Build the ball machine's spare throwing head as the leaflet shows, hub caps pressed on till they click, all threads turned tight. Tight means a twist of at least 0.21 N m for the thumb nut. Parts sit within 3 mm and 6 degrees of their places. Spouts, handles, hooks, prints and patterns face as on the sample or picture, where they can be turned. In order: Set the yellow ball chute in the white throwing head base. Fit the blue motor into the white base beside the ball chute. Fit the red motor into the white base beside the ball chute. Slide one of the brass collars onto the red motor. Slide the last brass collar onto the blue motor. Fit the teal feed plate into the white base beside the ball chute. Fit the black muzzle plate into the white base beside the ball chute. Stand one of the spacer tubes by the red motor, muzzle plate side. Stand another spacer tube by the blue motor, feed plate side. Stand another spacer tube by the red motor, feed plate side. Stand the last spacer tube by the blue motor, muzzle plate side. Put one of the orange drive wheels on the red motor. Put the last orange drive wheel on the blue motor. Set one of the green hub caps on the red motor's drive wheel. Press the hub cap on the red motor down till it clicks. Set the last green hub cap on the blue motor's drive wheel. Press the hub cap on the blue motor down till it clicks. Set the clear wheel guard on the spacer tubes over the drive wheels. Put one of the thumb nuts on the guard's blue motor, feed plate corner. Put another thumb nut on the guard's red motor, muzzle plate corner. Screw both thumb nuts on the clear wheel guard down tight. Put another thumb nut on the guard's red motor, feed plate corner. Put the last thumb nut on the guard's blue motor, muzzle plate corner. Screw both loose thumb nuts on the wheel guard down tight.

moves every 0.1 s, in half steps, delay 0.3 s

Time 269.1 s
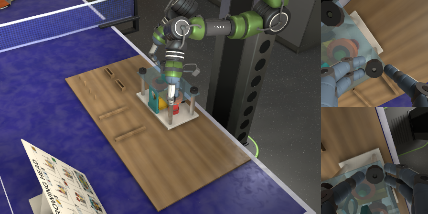C542 R506692529501600501593499537032t500475645i512524647m488524647e528637621 L512693474500600501494501400030t500525645i512477646m488477646e595637517

R500496497496454502500i500495500 L502498501498452499500t500496500
R500498500497518500500t500504499i500496499m500497499 L502498501500518500500t500496498i500503499m500503499
R500498503500572500500t500511496i500491497m500491497 L502500501500574500500t500491497i500506498m500507498
R500500503500612500500t500516494i500486495m500486495 L502498501500614500500t500488496i500509497m500509497
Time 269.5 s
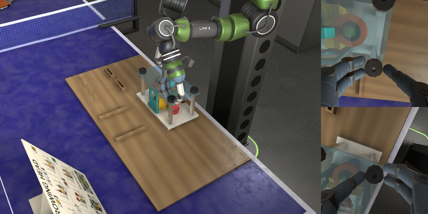C542 R506692529500600501549499587027t500477645i512522647m488521647e531635628 L512692474499600500560500420027t500522646i512478647m488479647e584638514

R500498503499632502500i500489496m500489496 L500498500500634500500t500488496
R500498503497642503500t500514495m500490497 L500498500498642499500t500489496
R500498503499644504500t500513495i500491497m500491497 L502498501497646500500t500490497i500507498m500507498
R500496503500646503500t500512496i500492498m500492498 L500498503499646502500t500491497i500506498m500506498
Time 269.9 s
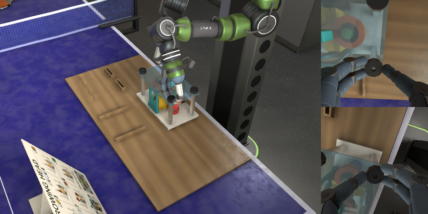C542 R506692529501600501566499575021t500480644i512518646m488518646e530636627 L511692474499600500541500409022t500520645i512481646m488481646e587638514

R500496503502640501500t500509497i500494498m500494498 L500498503497640503500t500493498i500505499m500505499
R500496503502608501500t500503499i500498499m500498499 L500496500497610503500t500497499i500501499m500502499
R500496503502572501500t500499500i500501500m500501500 L500496500496572505500t500501500i500499500m500499500
Rt500498500i500501500m500501500 L500496500497538503500t500502500i500498500m500498500
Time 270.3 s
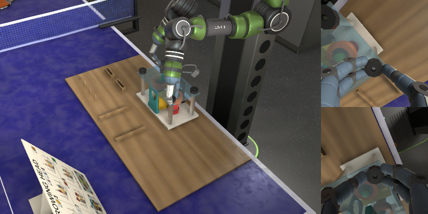C542 R506693529501600499600499508021t500480644i512518646m488518646e527637617 L511693474501600501467501406022t500520645i512481646m488482646e598637518

R502498501502516501500t500497500i500502500m500502500 Lt500503500i500497500m500497500
Rt500497500i500503500m500502500 Lt500503500i500497500m500497500
Rt500498500 Lm500497500
Ri500503500m500502500
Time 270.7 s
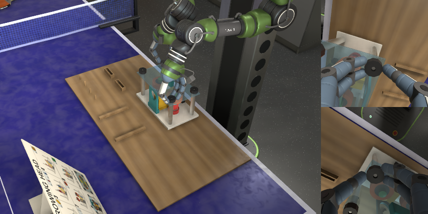C542 R506692529500600500592500460024t500478644i512520646m488520646e527638609 L511692474500600500426500432026t500522645i512479646m488480646e602636522

Rt500499501i500503500m500503500 Lt500501500i500499500m500498500
R500500503500492500500t500498501 L500500503500494500500t500501500i500499500
R502500501500458500500 L503500503500458500500t500501500i500499500
R502500501498418499500i500501500m500501500 L503500503500418500500i500499500m500499500
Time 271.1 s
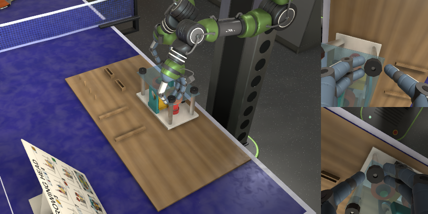C542 R506692529500600500591500458030t500476644i512523646m488522646e527638608 L511692474500600500425500434031t500525645i512476646m488477646e603636522

R500500500498384499500 L503500503500384500500t500501500
R500500500500368500500 L502498501500366500500
R500498500499360502500 L500498500499358502500
R502498501499358502500 L498496499497354500500
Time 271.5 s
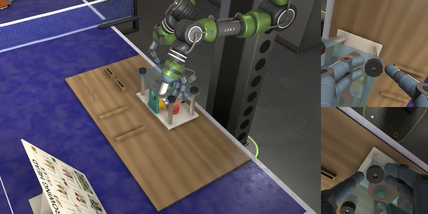C542 R506692529500600500597500474033t500474645i512525646m488525646e527638610 L511692474500600500436500423034t500526645i512475646m488475646e602636521

R502498501497360500500 L501496498497356500500
R500498500497364500500t500501500i500499500m500499500 L500496500498362499500t500499500i500501500m500501500
R500496497496390502500t500505500i500495500m500495500 L502498501498388499500t500496500i500504500m500504500
R500496497495426503500 L503498500498424499500
